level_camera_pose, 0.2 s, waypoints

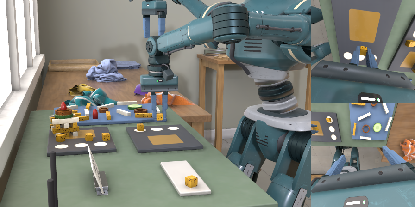R -6 78 1598, 0 100 0, -45 0 89, 110. L 12 303 1305, 1 100 0, -100 1 -9, 19. Base. Camera 382, 0 20 98, 100 0 0
R498519650500600500455500589110 L503576576501600500400501491019 B500500500

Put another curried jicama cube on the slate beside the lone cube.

L502577588501600500401501484017
